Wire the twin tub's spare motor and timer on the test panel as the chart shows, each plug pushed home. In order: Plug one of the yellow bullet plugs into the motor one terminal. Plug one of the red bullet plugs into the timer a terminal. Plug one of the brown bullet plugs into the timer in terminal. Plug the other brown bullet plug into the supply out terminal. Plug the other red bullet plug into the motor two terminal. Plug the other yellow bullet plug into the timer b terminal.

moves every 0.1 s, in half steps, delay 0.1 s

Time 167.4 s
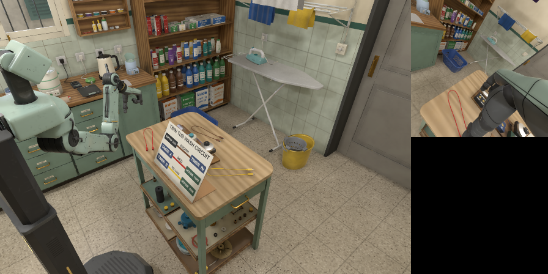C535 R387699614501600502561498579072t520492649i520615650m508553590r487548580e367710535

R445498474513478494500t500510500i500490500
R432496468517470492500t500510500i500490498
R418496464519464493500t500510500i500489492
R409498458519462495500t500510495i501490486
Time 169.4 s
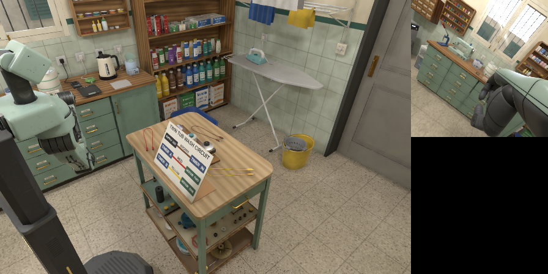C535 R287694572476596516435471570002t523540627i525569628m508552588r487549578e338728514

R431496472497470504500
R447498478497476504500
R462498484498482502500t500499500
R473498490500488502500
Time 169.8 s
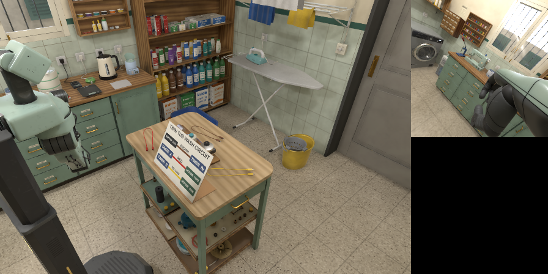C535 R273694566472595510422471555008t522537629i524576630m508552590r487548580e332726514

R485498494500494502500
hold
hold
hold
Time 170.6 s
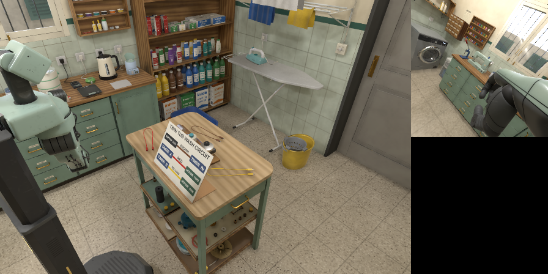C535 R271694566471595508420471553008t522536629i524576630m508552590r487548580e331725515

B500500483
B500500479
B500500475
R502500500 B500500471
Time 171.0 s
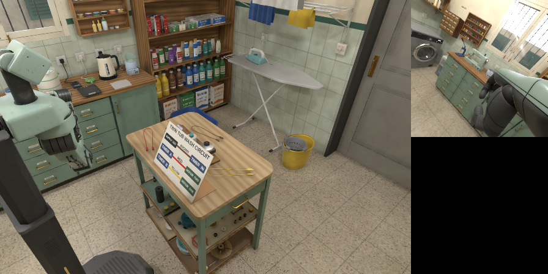C535 R278694570471595510423471557008t522536629i524576630m508552590r487548580e335725515

B500500467
B500500464
B500500461
B500500457
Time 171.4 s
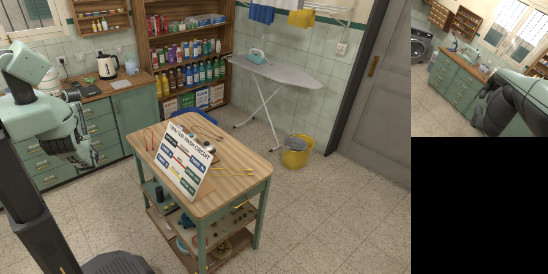C535 R293694576473595513430471565008t522536629i524576630m508552590r487548580e342725516

B500500453
B500500451
R502498500 B500500448
B500500445
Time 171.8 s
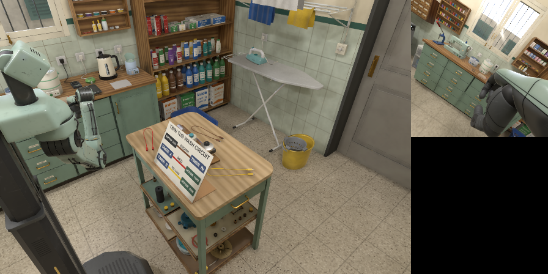C535 R313694583475595517440471575008t522536629i524576630m508552590r487548580e353725516

B500500442
B500500440
B500500438
B500500437
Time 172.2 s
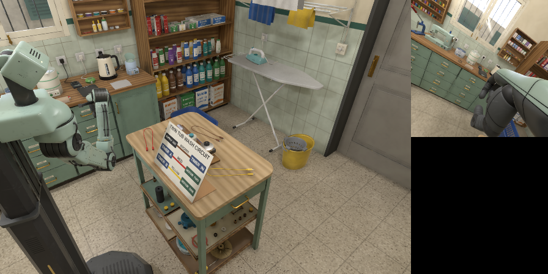C535 R340694586478595521455471584008t522536629i524576630m508552590r487548580e366725513

B500500435
B500500434
B500500433
B500500432
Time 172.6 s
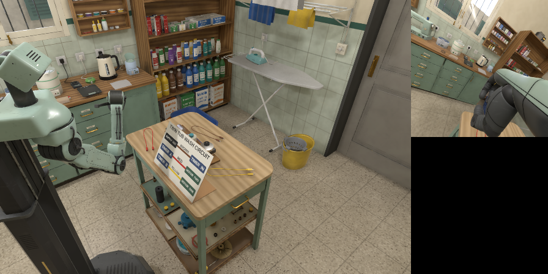C535 R369694585483595525473471592008t522536629i524576630m508552590r487548580e380725508

B500500430
B500500430
B500500430
B500500430
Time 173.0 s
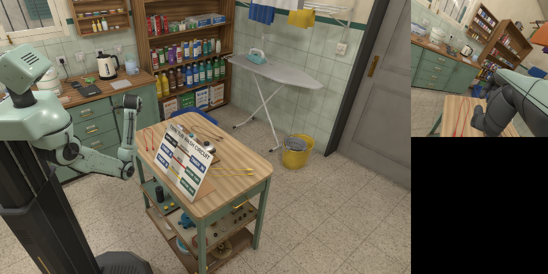C535 R400694576489595528493471595008t522536629i524576630m508552590r487548580e394725499

B500500431
B500500431
B500500432
B500500434
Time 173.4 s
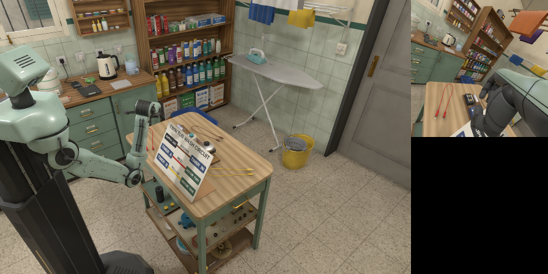C535 R428694561495595530514471595008t522536629i524576630m508552590r487548580e405725487

B500500435
B500500436
B500500438
B500500440
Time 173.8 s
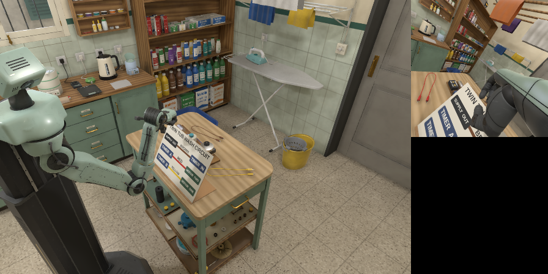C535 R450694542501595530533471590008t522536629i524576630m508552590r487548580e413725474

B500500442
B500500444
B500500447
B500500451
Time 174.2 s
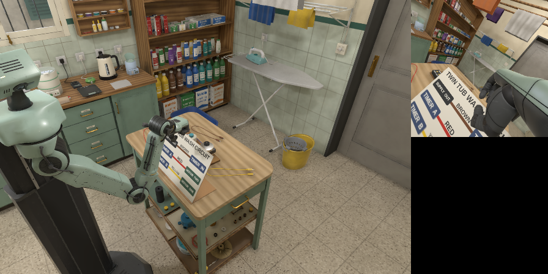C535 R466694522507595530548471583008t522536629i524576630m508552590r487548580e418725461

B500500453
B500500456
B500500459
B500500463
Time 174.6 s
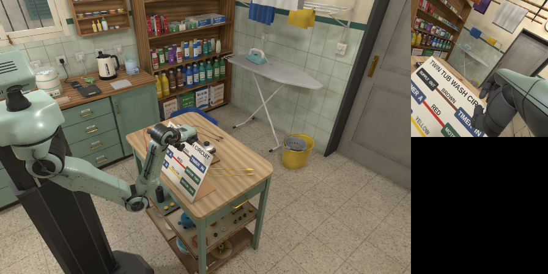C535 R477694504511595528560471575008t522536629i524576630m508552590r487548580e420725450

B500500467
R500500502 B500500471
B500500475
B500500478
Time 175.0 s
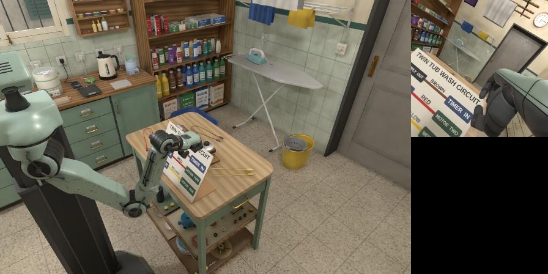C535 R482694491514595527567471568008t522536629i524576630m508552590r487548580e421725442

B500500482
R498500502 B500500486
B500500491
B500500495
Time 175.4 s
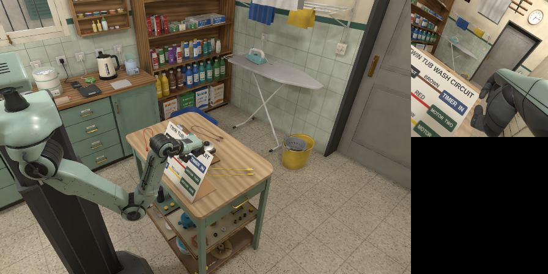C535 R485694484515595526570471565008t522536629i524576630m508552590r487548580e421725438

hold
hold
hold
R499500492500502500500
R501500480500504500500
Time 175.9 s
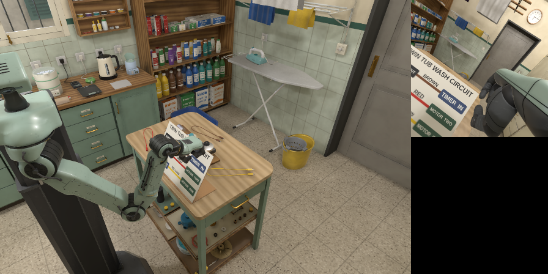C535 R485694483515595526571471564008t522536629i524576630m508552590r487548580e420725438

R503502466498508500500
R505502452498510498500
R505504436498514498500
R506506422496518497500
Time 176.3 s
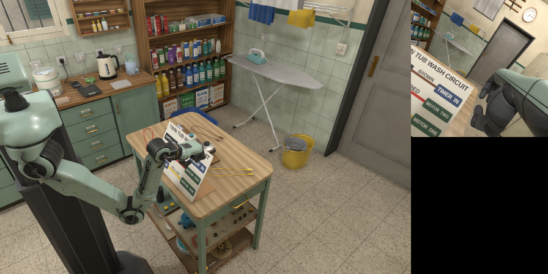C535 R486694474518595524575471560008t522536629i524576630m508552590r487548580e420726434

R508506408494522497500
R509506400494524497500
R509508396492526497500
R511510397490526497500
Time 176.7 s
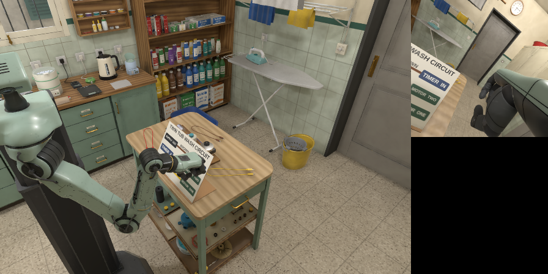C535 R487696453524595518583471547008t522536629i524576630m508552590r487548580e417728426

R509508396490526497500
R509508396488526496500
R511510397486526496500
R511510399488528496500
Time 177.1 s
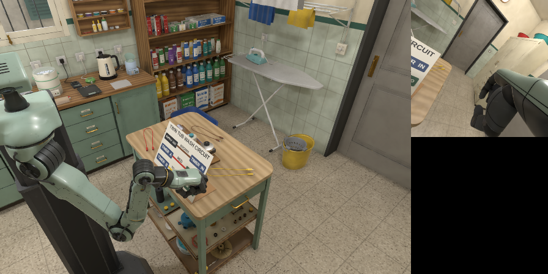C535 R489698429529596505590471532008t522536629i524576630m508552590r487548580e414730417

R509510398488528498500
R509508396486526500500
R511506397486526502500
R511506397487526504500
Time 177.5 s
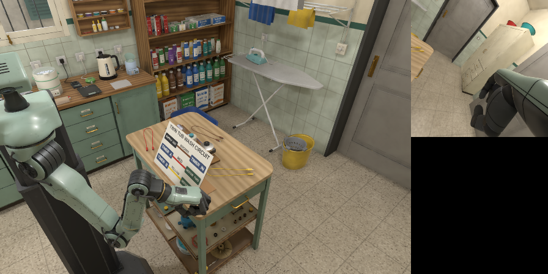C535 R491700405529595491595472515008t522536629i524576630m508552590r487548580e412731411

R509504396487524506500
R507502398489524508500
R506502408490522511500
R506500416490518511500
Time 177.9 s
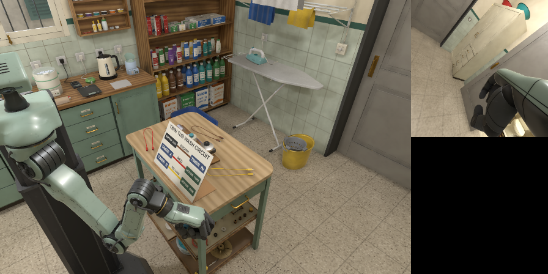C535 R492701382521596480598478499008t522536629i524576630m508552590r487548580e413728404

R506498432492514511500
R504498448495512509500
R503498464495508505500
R502500476495506503500
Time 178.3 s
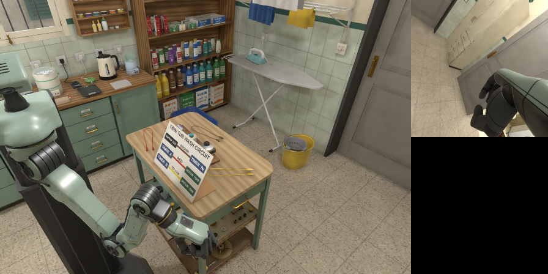C535 R492701367511596474598486490008t522536629i524576630m508552590r487548580e417724398

hold
hold
R500498500
hold
hold
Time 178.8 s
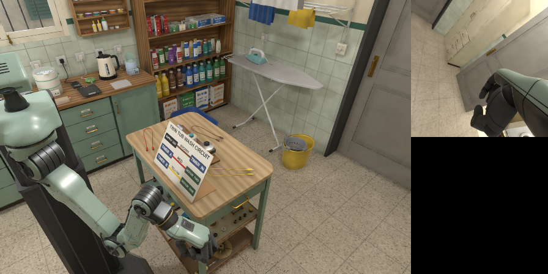C535 R492701365510596472598487488008t522536629i524576630m508552590r487548580e418723398

hold
B502500500
B510500499
B520500499
B530500500
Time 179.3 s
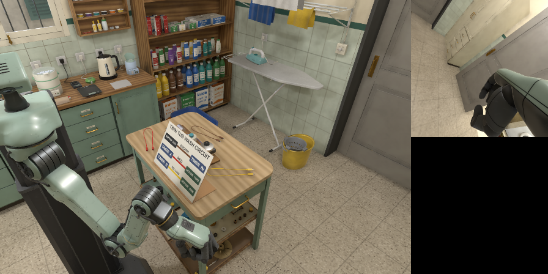C535 R493700364510595472598486488008t522536629i524576630m508552590r487548580e419723396

B538500500
B546500500
B551500500
B555500500
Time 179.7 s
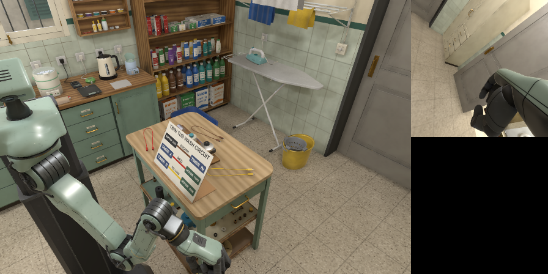C535 R503700350510596472598487488008t522536629i524576630m508552590r487548580e428723383

R500502498 B557500499
B558500499
B556500499
B552500500
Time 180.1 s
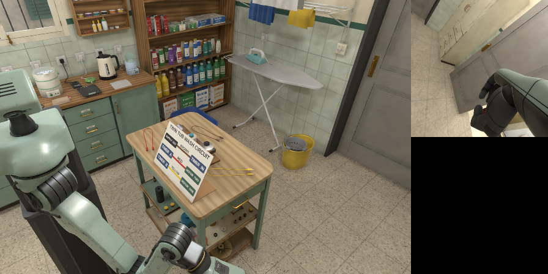C535 R517701329510596472598487488008t522536629i524576630m508552590r487548580e443723362

B546500500
B539500500
B530500500
B520500500
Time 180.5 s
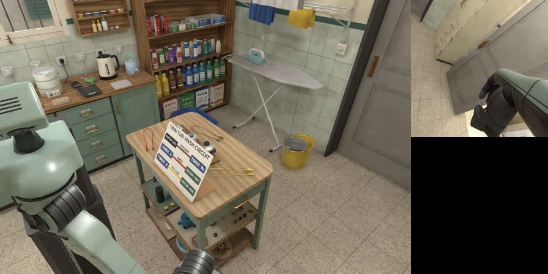C535 R530701312509596472598487488008t522536629i524576630m508552590r487548580e455723345

B510500500
B504500501
B504500504
B507500509
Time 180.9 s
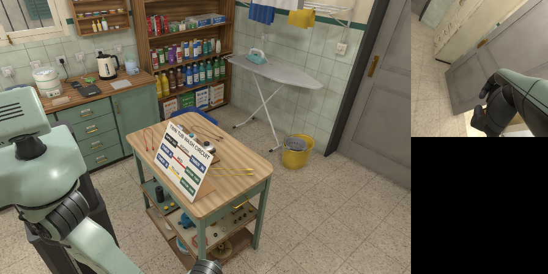C535 R533701308509596472598487488008t522536629i524576630m508552590r487548580e459723340

B511500515
B514500520
B518500524
R502500502 B522501528
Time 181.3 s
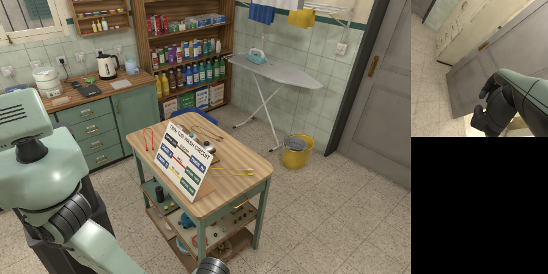C535 R539701310511596473599487492008t522536629i524576630m508552590r487548580e463723340

B525501533
B528501535
R500500500 B531501539
B534501543
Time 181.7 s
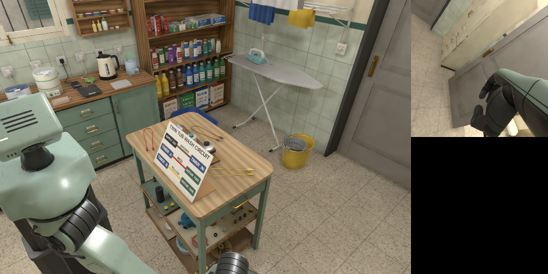C535 R552701317513596474599487502009t522536629i524576630m508552590r487548580e474723339

B537502547
R502500500 B539502551
B542502553
B544502556
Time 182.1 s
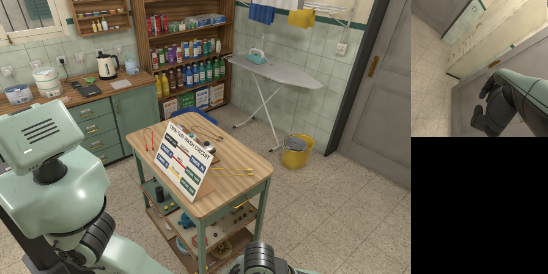C535 R571701330517596476598487516009t522536629i524576630m508552590r487548580e490723340

B546503560
B548503562
B550503562
R502502502 B551503563
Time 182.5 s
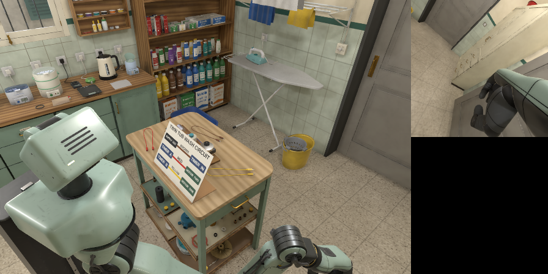C535 R591700349521596480593487534009t522536629i524576630m508552590r487548580e510723344

B551503566
B552504567
B553504568
B554504567
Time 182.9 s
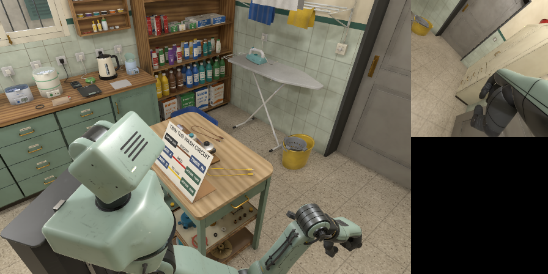C535 R609701375525596485584487553009t522536629i524576630m508552590r487548580e531723353

B554504567
B554504568
B553504566
B552504566
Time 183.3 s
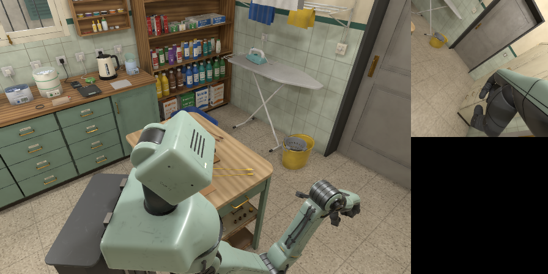C535 R623701405528596490571487569009t522536629i524576630m508552590r487548580e551723367

B551504565
B551504563
B549503560
B547503559
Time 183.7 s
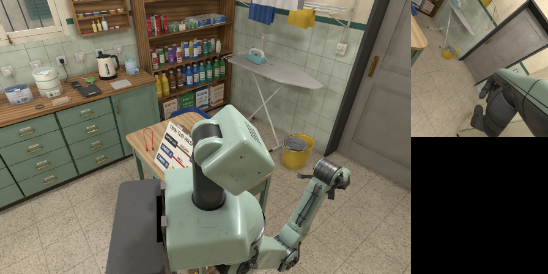C535 R628701437529596496555487583009t522536629i524576630m508552590r487548580e566723384

B545503558
R498498500 B544503555
B541503551
B538502548
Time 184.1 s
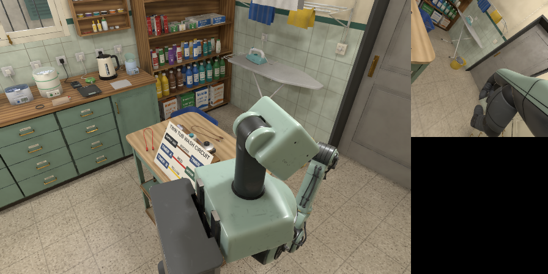C535 R628701465529596502538487591009t522536629i524576630m508552590r487548580e577723402

B536502544
B534502541
R500500500 B531502536
B527501531
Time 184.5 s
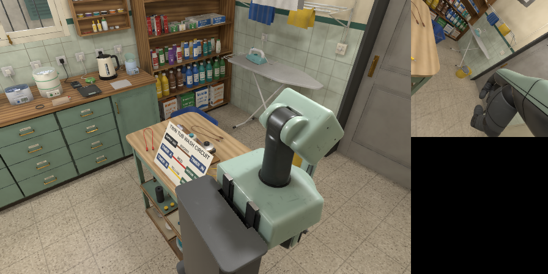C535 R624701487529596506524487596009t522536629i524576630m508552590r487548580e583723417

R500500498 B523501527
B520501524
B518501520
B514501516
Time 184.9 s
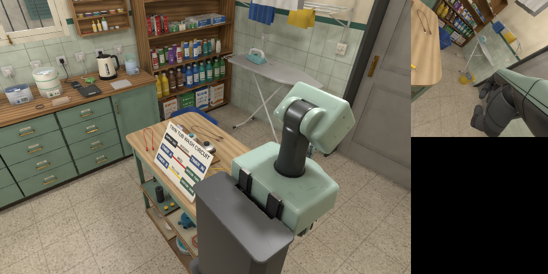C535 R620701501528596509515487598009t522536629i524576630m508552590r487548580e586723428

R502500498 B510501512
B507501508
B503501505
B502501502
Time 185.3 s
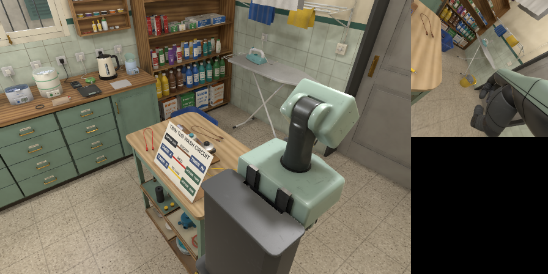C535 R619701507528596510511487599009t522536629i524576630m508552590r487548580e587723432

B506501502
B512501502
B518501499
B524500495
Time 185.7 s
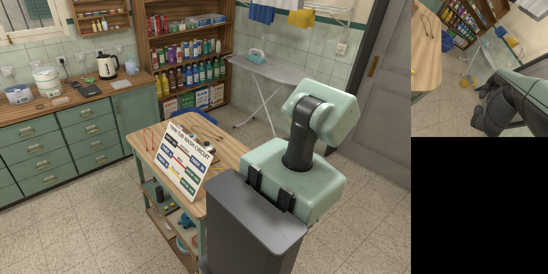C535 R619700509528596510510486599009t522536629i524576630m508552590r487548580e589723435

B530500492
B535500492
B539500492
B544499491
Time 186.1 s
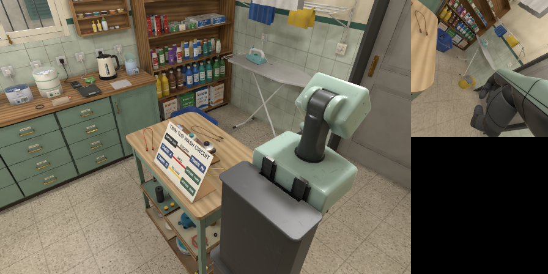C535 R629701518528596510509487599009t522536629i524576630m508552590r487548580e598723443

B548499491
B552499493
B555499494
B558498494
